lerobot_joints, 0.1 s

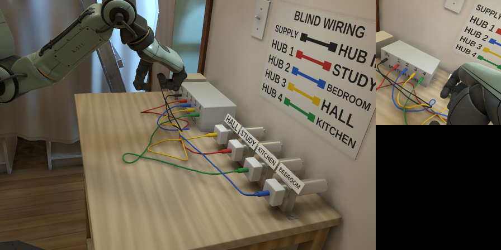R joints 52 12 120 29 -102 -12, 470 -289 1013, 9 23 -97, 93 -37 0, 30, tips 21 22 130, 21 91 132, 7 52 89, -14 49 79. Torso joints 706. Base. Camera -58 -919 1315, 65 62 -44, 72 -68 11
{"j1.pos": 51.8, "j2.pos": 11.7, "j3.pos": 120.3, "j4.pos": 29.1, "j5.pos": -101.6, "j6.pos": -11.6, "grip.pos": 26, "thumb_x.pos": 21.2, "thumb_y.pos": 22.2, "thumb_z.pos": 130.4, "index_x.pos": 21.4, "index_y.pos": 90.9, "index_z.pos": 132.2, "middle_x.pos": 7.4, "middle_y.pos": 52.1, "middle_z.pos": 89.4, "ring_x.pos": -13.6, "ring_y.pos": 48.5, "ring_z.pos": 79.5, "t1.pos": 706.3, "forward.pos": 0.0, "left.pos": 0.0, "turn_left.pos": 0.0}

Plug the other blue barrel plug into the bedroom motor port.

{"done": true}
